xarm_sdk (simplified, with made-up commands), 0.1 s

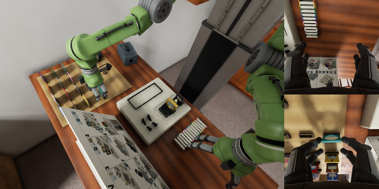R 525 -206 59, 0 0 -100, 0 100 0, 50, tips 18 -33 147, 18 33 147, -18 33 147, -18 -33 146. L 382 305 151, 0 0 -100, -1 100 0, 126, tips 18 74 147, 18 -74 147, -18 -74 147, -18 74 147. Base. Camera 628 192 623, -39 -38 -83, -78 63 8
right.set_servo_cartesian([525.2, -206.0, 58.9, 180.0, 0.1, 180.0])
right.set_gripper_position(336)
right.move_thumb(18.4, -32.7, 146.6)
right.move_index(18.4, 33.2, 146.6)
right.move_middle(-18.4, 33.0, 146.7)
right.move_ring(-18.4, -32.8, 146.5)
left.set_servo_cartesian([382.4, 305.0, 150.9, -180.0, -0.1, -179.6])
left.set_gripper_position(850)
left.move_thumb(18.4, 74.0, 146.6)
left.move_index(18.4, -74.1, 146.5)
left.move_middle(-18.4, -74.1, 146.5)
left.move_ring(-18.4, 74.1, 146.5)
base.move(0.0, 0.0, 0.0)

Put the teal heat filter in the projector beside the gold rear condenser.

right.set_gripper_position(238)
right.move_thumb(18.4, -24.4, 145.1)
right.move_index(18.4, 20.9, 144.6)
right.move_middle(-18.4, 20.7, 144.7)
right.move_ring(-18.4, -21.0, 144.5)
left.set_servo_cartesian([382.6, 305.0, 150.8, -180.0, -0.1, -179.6])
base.move(-0.1, 0.0, 0.0)
